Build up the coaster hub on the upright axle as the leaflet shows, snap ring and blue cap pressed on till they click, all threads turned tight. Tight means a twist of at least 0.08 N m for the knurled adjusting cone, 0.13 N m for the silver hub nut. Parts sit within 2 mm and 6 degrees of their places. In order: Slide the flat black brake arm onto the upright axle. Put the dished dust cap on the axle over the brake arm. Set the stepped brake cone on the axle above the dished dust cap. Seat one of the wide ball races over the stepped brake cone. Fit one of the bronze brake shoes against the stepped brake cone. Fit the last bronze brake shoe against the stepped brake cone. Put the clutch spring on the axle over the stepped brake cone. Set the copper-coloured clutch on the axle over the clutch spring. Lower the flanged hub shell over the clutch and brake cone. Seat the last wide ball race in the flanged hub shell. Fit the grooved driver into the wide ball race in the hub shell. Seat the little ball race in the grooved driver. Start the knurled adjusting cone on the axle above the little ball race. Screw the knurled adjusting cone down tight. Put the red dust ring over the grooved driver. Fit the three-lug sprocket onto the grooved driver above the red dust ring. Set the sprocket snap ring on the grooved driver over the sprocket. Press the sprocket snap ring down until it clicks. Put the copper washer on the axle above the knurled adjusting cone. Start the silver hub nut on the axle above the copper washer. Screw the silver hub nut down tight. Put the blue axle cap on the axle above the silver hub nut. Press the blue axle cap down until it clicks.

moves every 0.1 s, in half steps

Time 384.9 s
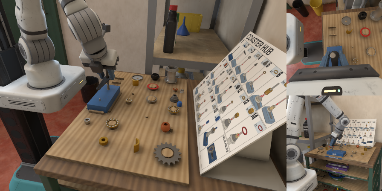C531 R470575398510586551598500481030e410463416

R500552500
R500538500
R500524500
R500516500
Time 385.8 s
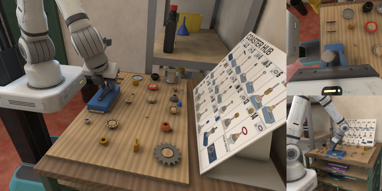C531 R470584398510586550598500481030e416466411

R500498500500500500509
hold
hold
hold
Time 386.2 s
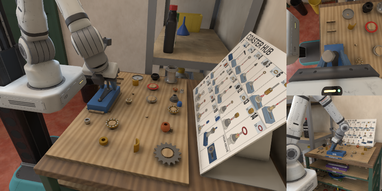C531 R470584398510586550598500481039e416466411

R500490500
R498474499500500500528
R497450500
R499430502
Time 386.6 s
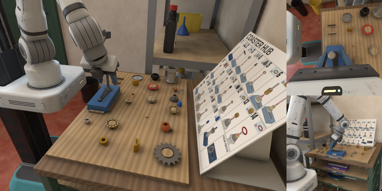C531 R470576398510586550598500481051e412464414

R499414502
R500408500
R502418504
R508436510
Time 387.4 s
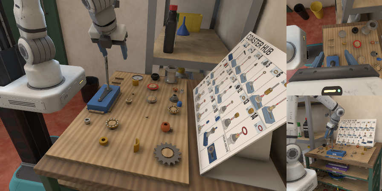C531 R478557411509586550598500481067e403460425

R554548577
R552552576
R549558573
R548562570
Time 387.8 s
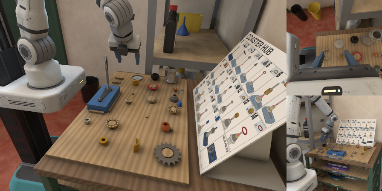C531 R489569427509586550598501481067e412462425

R544560563
R538556554
R527550538
R519542525
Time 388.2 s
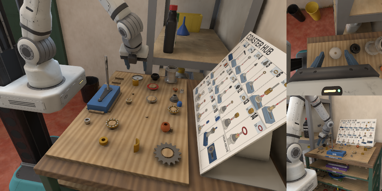C531 R496581438509586550598501481067e424466426

R510530514
R504520505
R500510500
R498506499
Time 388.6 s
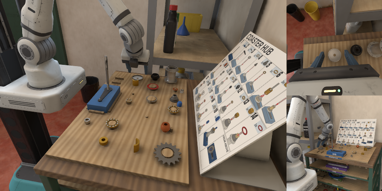C531 R497585439509586550598500481067e428467425

hold
hold
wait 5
R500506500
R500514500
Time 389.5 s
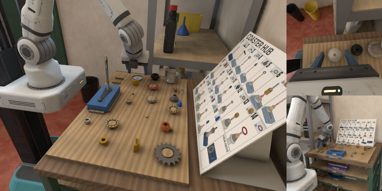C531 R497586439510586550598500481067e428468425

R500522500
R499522502
R500518500
R500512500
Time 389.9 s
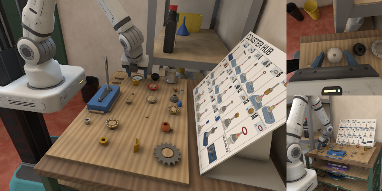C531 R497591439509586550598500481067e431469424

R500506500
hold
hold
R500500500500500500480
hold
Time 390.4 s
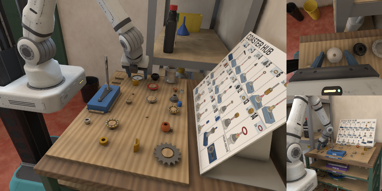C531 R497591439509586550598500481066e432469424

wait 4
R500498500500500500495
hold
hold
R500500500
hold
hold
hold
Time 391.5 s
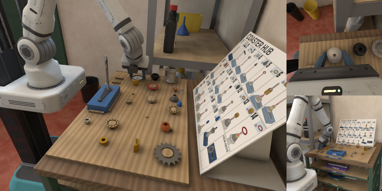C531 R497591439509586550598500481051e432469424

R500490500
R498480499
R493466493
R487452481
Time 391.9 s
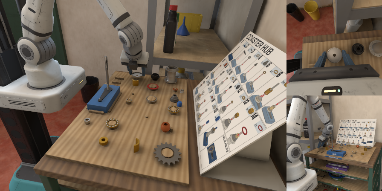C531 R496586438510586550598500481051e429468425

R476436464
R468426451
R461424444
R459424440
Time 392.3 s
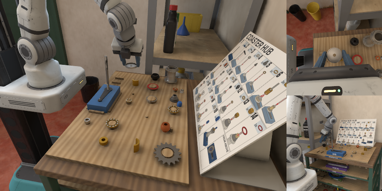C531 R489570427510586550598500481051e415463425

R457426436499500502500
R455428435
R454432433
R455436432
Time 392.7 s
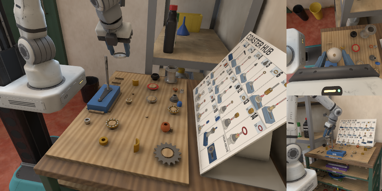C531 R480554412510586550598500480051e404460426

R457444433
R459456440
R468476451
R478496462
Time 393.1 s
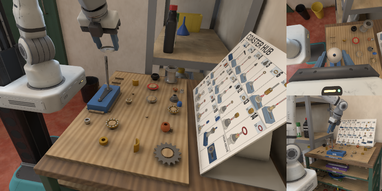C531 R472546400510586550598500480051e399460426

R488510479
R495514494
R498512499
R500508500
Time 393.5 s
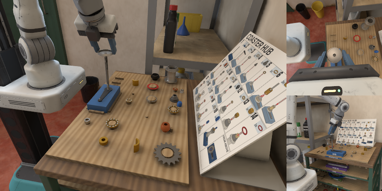C531 R471549398510586550598500481051e400460425

hold
hold
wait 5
R500502500
R500504500
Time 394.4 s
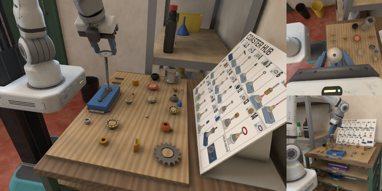C531 R471549398510586550598500481051e400460425

R500508500
R500510500
R500512500
R500516500
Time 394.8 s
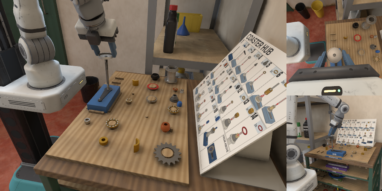C531 R471552398510586550598500481051e401460424

R500524500
R500536500
R498552499
R501566498
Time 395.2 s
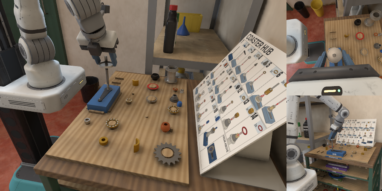C531 R470561398510586550598500481051e404461422

R501574498
R500574500
R498566499
R500554500
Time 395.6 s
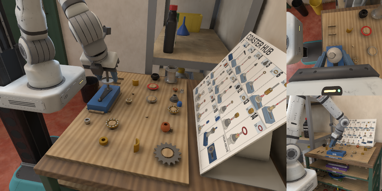C531 R470577398509586550598500481051e411463415

R500538500
R500526500
R498518499
R500514500
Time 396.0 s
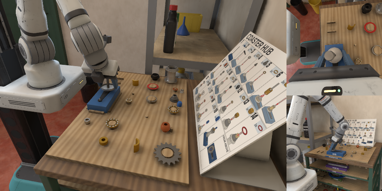C531 R470582398509586550598500481051e415465412

hold
hold
hold
R500500500500500500510
R500500500500500500508
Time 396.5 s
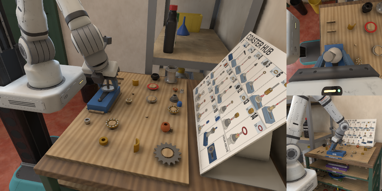C531 R470583398510586549598500481051e415465412

hold
hold
hold
hold
R500494500
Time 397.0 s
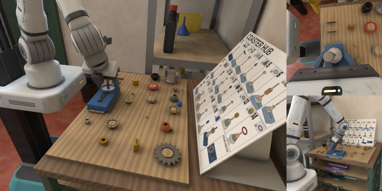C531 R470583398509586549598500481059e415465412

R500482500
R498462499
R498436499
R499416502
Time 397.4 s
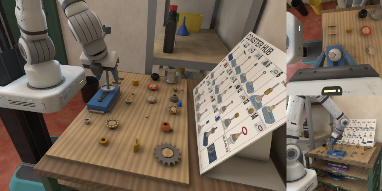C531 R470572398510586549598500481059e411463416

R499402502
R504398501
R516402499
R540422499502500501483
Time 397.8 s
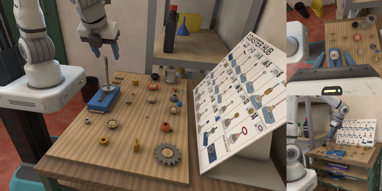C531 R473551398510587549598500481059e402460423

R569450495
R592482494
R602508493
R602526493
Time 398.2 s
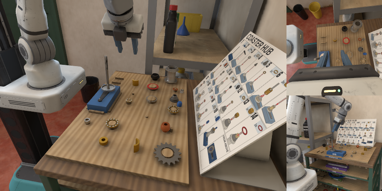C531 R493548397509586550598501481042e413463418

R601538495
R599548494
R595554493
R592560494
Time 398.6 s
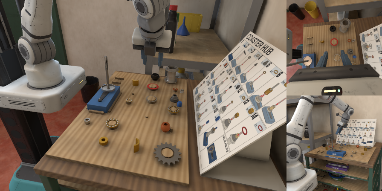C531 R513559396508586550598501481042e431472410

R589564494
R582566494
R572568494
R557562496
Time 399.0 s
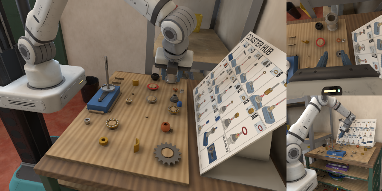C531 R530573395509586550598501481042e447483405

R538554498
R521540498
R508528499
R501516498
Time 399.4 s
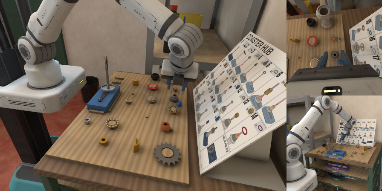C531 R534581395509586550598501481042e453489403

R500510500
hold
hold
hold
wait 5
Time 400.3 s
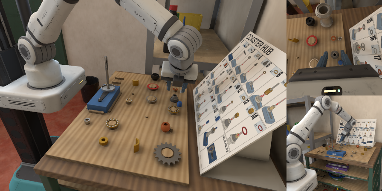C531 R535582395509586550598501480042e453490403

R499510502
R499522502
R500530503
R500532503
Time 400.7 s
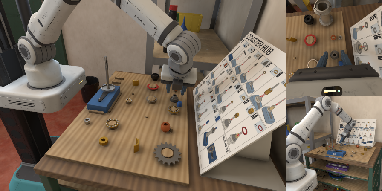C531 R534586395509586550598501480042e455491402

R500526500
R498518499
R498508499
hold
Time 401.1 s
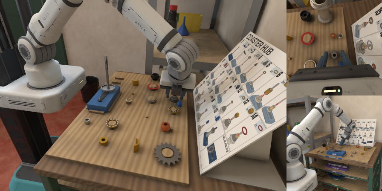C531 R534590395509586550598501480042e456493402

R500498500498500499478
hold
hold
R500500500
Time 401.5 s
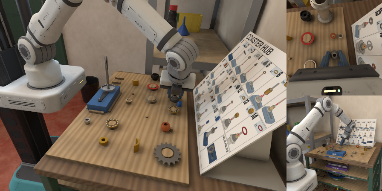C531 R534590395510587549598500480027e456492402

hold
hold
R500500500502500501492
hold
hold
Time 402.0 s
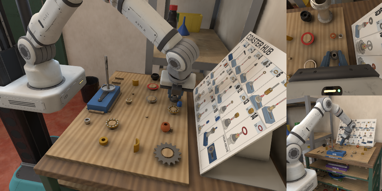C531 R534590395509586550598501481026e456493402

R500492500
R500480500
R492464501
R479452502
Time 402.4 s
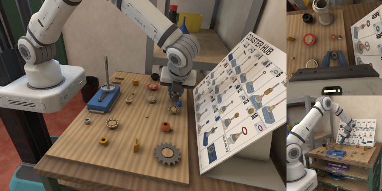C531 R534586395509586550598501480026e454491402

R457440502
R439432504
R423430505
R416432505
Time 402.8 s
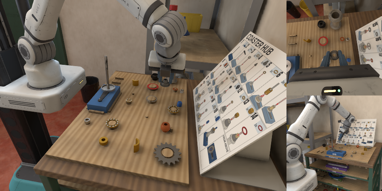C531 R522572396510586550598500480026e442479406

R413436505
R411440506
R409444505
R407448503
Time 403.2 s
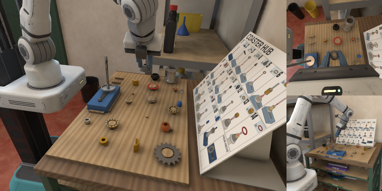C531 R503559397510586550598500480026e425468412

R406450505
R405452507
R409460507
R417468503
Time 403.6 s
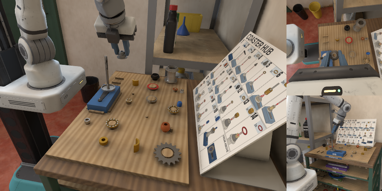C531 R482549398510586550598500480026e408462421

R433480502
R449490503
R472502502
R488510499
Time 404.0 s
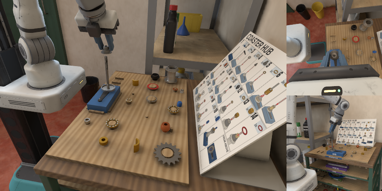C531 R471546398510586550598500480026e400460425

R497510498
R498506499
hold
hold
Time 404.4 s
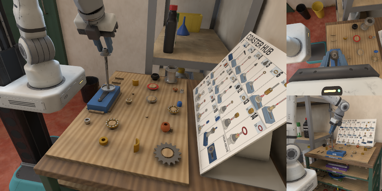C531 R471548398509586550598501481026e400460425

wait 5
R500502500
R500504500
R500508500
R500512500
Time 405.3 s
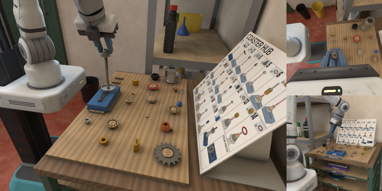C531 R471549398509586550598501481026e400460425

R500512500
R500514500
R500524500
R500536500
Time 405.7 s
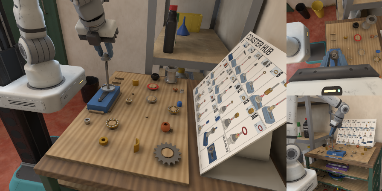C531 R471553398509586550598501481026e402460424

R500554500
R500566500
R500572500
R500570500
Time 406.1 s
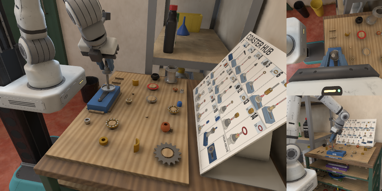C531 R470566398509586550598501481026e407462419

R498564499
R498554499
R500536500
R500524500
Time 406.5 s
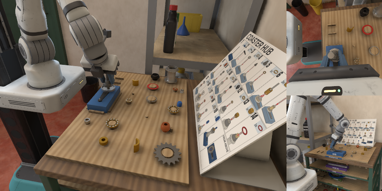C531 R470578398509586550598501480026e413464414

R500516500
R500512500
R500506500
hold
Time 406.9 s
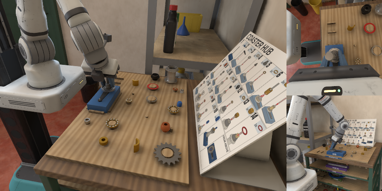C531 R470581398509586550598501480026e414465413

hold
R500500500500500500510
R500500500500500500508
hold
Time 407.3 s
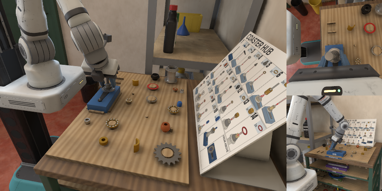C531 R470581398509586550598501480036e414465413

hold
R500498500
R500486500
R500472500500500500522
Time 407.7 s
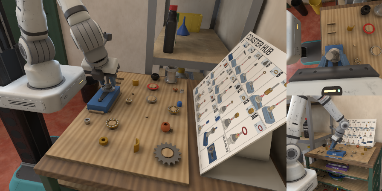C531 R470579398509586550598501480034e414465413

R498446499
R497424500
R499404502
R502394501
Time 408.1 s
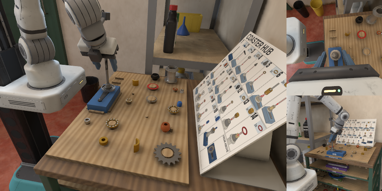C531 R470561398509586550598501480056e406462420

R512396496
R526404491500500500500
R551432480
R574466471
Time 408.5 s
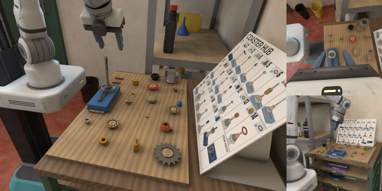C531 R478544395509587549598500480056e403461423

R590502465
R596528464
R593548465
R590558465
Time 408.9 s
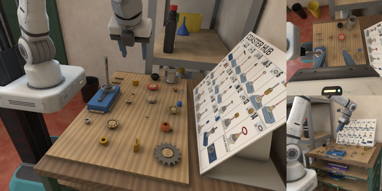C531 R498550388509586550598501481056e420467412

R587564466
R585568466
R581574469
R578576469
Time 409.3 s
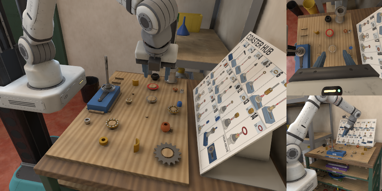C531 R516565381509586550598501481056e437478402

R573574473
R566570475
R551558480
R535546485
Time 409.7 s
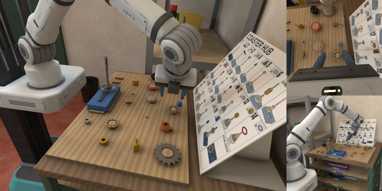C531 R529579376509586550598501481056e450491394

R520532492
R510522497
R501514498
R500506500
